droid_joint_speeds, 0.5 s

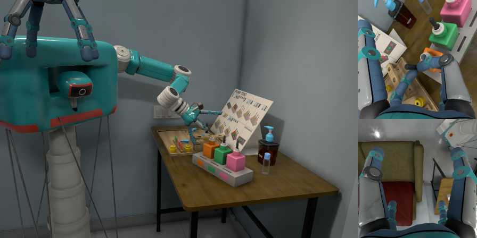R joints 110 63 -83 71 -68 106 123, 513 -319 1216, 0 0 -100, 0 100 0, 126, tips 0 -73 123, 72 0 123, 0 72 123, -72 0 123. L joints 48 65 -68 127 -162 100 19, 459 368 912, 62 48 -62, 61 -79 -1, 3, tips 0 8 110, 87 0 116, 0 -8 111, -79 0 120. Torso joints 459. Base. Camera 895 -562 1222, -51 82 -26, 84 53 3

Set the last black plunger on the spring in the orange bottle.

[0.00, 0.00, 0.00, 0.00, 0.00, 0.00, 0.00, 0.00, 0.000, 0.000, 0.000, 0.000, 0.000, 0.000, 0.000, 0.000, 0.000, 0.000, 0.000, 0.000, 0.02, 0.01, 0.01, -0.16, 0.02, -0.15, -0.06, 1.00, 0.000, 0.000, 0.000, 0.000, 0.000, 0.000, 0.000, 0.000, 0.000, 0.000, 0.000, 0.000, 0.000, 0.000, 0.000, 0.000]
